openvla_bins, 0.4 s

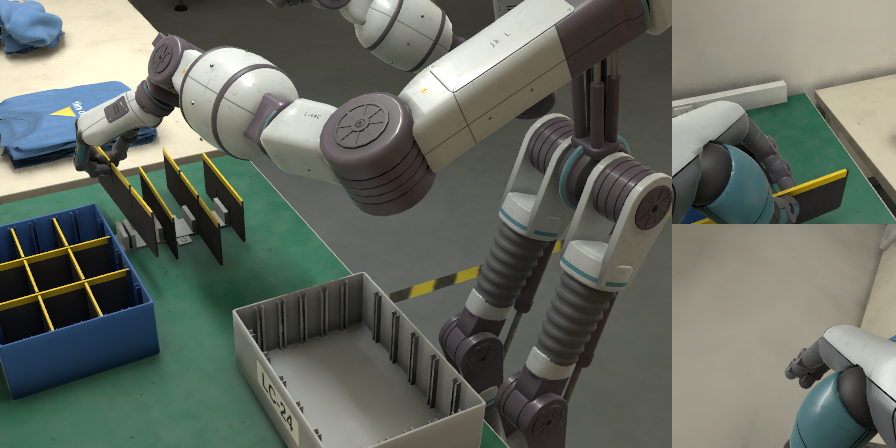R -240 -420 1483, -63 36 -69, -78 -33 53, 119, tips 21 -14 152, 30 130 154, 6 130 155. L -393 -108 1459, -20 55 81, 89 -24 39, 0, tips 23 -49 151, 30 -68 152, 7 -68 149. Camera 812, 0 -85 -53

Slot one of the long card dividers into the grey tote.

128 128 128 128 128 128 255 128 128 128 128 128 128 128 128 128 150 100 80 128 130 128 0 128 128 128 128 128 128 128 128 128
